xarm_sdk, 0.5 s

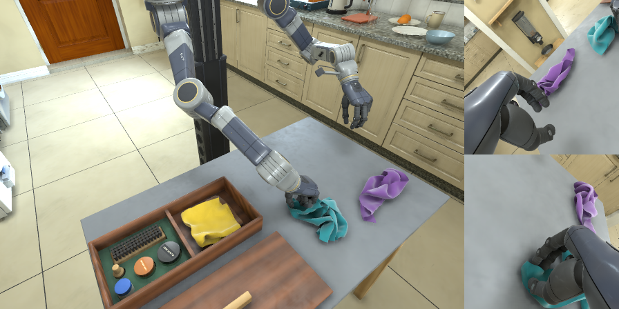R 614 -86 15, 1 0 -100, 10 100 0, 19, tips 16 27 124, 23 61 125, 6 61 125, -10 40 66, -22 40 59. L 525 224 143, 17 -5 -98, -95 26 -18, 26, tips 15 -26 124, 23 -67 125, 6 -67 125, -10 -40 66, -22 -39 59. Base. Camera 954 -519 654, -65 39 -65, 53 85 -3
right.set_servo_cartesian([613.8, -85.9, 15.3, 179.9, 0.3, 174.4])
right.set_gripper_position(165)
right.move_thumb(15.8, 27.3, 124.3)
right.move_index(23.5, 60.6, 125.4)
right.move_middle(5.8, 61.2, 125.4)
right.move_ring(-9.5, 40.5, 65.9)
right.move_little(-21.7, 39.5, 59.0)
left.set_servo_cartesian([524.6, 224.3, 142.8, -169.9, -0.1, -105.1])
left.set_gripper_position(231)
left.move_thumb(15.1, -26.1, 124.2)
left.move_index(23.4, -67.0, 125.0)
left.move_middle(6.2, -67.4, 125.1)
left.move_ring(-9.8, -40.0, 65.8)
left.move_little(-21.7, -39.4, 59.3)
base.move(0.0, 0.0, 0.0)

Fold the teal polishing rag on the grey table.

right.set_servo_cartesian([612.3, -86.0, 8.6, 179.6, 0.1, 174.5])
right.set_gripper_position(82)
right.move_thumb(14.8, 27.0, 124.4)
right.move_index(23.6, 49.9, 125.6)
right.move_middle(5.8, 51.3, 125.5)
right.move_ring(-9.5, 40.5, 66.0)
right.move_little(-21.6, 39.5, 59.1)
left.set_servo_cartesian([525.4, 224.3, 142.5, -170.0, -0.2, -105.1])
left.set_gripper_position(233)
left.move_thumb(15.0, -26.2, 124.2)
left.move_index(23.4, -66.9, 125.0)
left.move_middle(6.3, -68.0, 125.1)
left.move_ring(-9.8, -39.9, 65.8)
left.move_little(-21.3, -39.6, 58.8)
base.move(0.1, 0.2, 0.0)
